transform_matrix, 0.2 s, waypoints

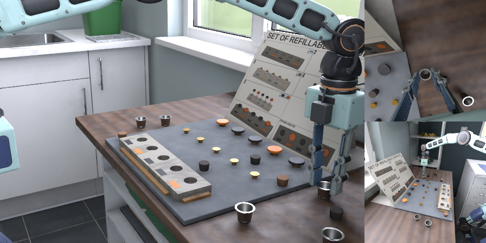R 610 -363 42, 0 0 -100, -1 -100 0, 36. Camera -34 -797 424, 53 77 -34, 82 -57 0
matrix: 1.000 -0.007 0.000 0.610 -0.007 -1.000 -0.002 -0.363 0.000 0.002 -1.000 0.042; gripper: 0.036

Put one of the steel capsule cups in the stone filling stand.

matrix: 1.000 0.000 0.000 0.610 0.000 -1.000 0.000 -0.363 0.000 0.000 -1.000 0.062; gripper: 0.028
